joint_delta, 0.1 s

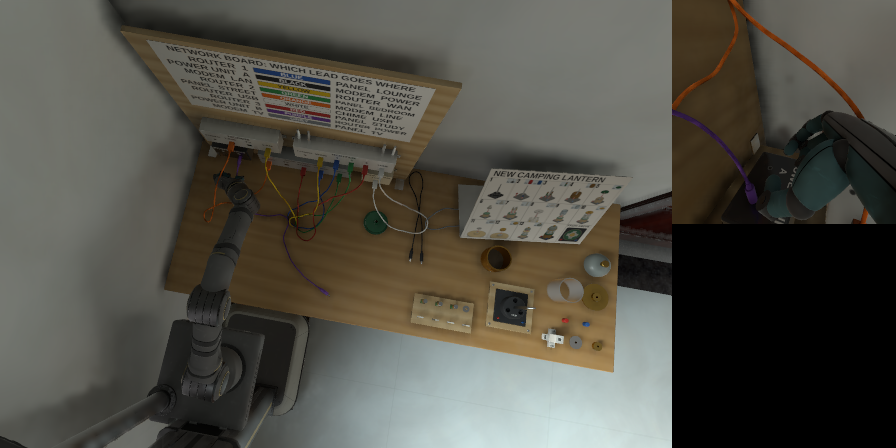R joints 4 43 5 77 64 40 -151, 662 97 119, 67 0 -75, -1 100 0, 17, tips 15 19 91, 14 59 91, 5 37 58. Torso joints 504. Base. Camera 323 -296 1356, 19 2 -98, 18 -98 1

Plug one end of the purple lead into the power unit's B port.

R505450503556502501497501t500499500i500501500m500500504 B500500500
